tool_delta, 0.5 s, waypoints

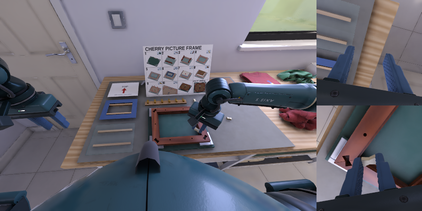R 173 409 237, 0 100 0, -80 0 60, 21. L -352 316 196, 0 100 0, -99 0 -10, 46. Base. Head -4 48. Camera 1320, 0 74 67, 100 0 0

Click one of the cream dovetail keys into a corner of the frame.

R598588500500500506480 L500500500 B500500500
